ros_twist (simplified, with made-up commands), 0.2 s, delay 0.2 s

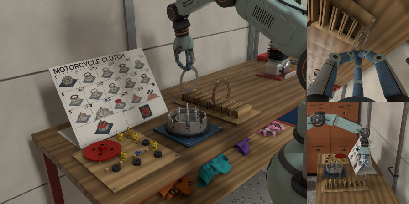R 637 -222 1003, 0 -19 -98, 100 -2 0, 0, tips 0 -9 146, 5 4 146, -5 4 146. Base. Camera -214 694 1334, 72 -59 -37, -65 -75 -6

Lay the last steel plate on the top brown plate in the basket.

twist: {linear: {x: -0.119, y: 0.146, z: 0.116}, angular: {x: 0.55, y: 0.30, z: -0.31}}
gripper: {position: 0.007}
thumb: {thumb_x: 0.000, thumb_y: 0.000, thumb_z: 0.000}
index: {index_x: 0.000, index_y: 0.000, index_z: 0.000}
middle: {middle_x: 0.000, middle_y: 0.000, middle_z: 0.000}
cmd_vel: {linear: {x: 0.000, y: 0.000}, angular: {z: 0.00}}
